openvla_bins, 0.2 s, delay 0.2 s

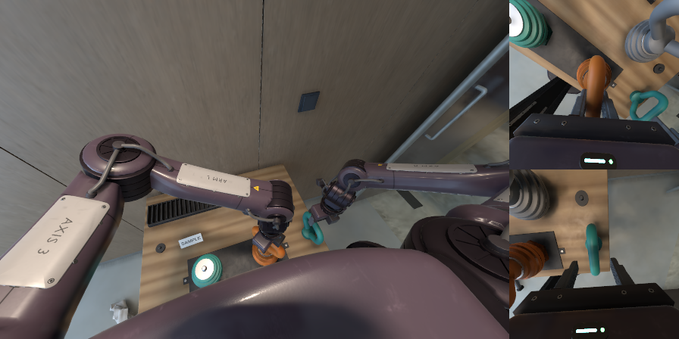R 253 199 669, 0 60 80, 95 -24 18, 60. L 46 246 587, 0 60 80, 66 -60 46, 25. Base. Camera 819, 0 -60 -80

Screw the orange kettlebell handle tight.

128 128 128 128 128 128 140 127 128 128 128 153 161 0 128 128 128
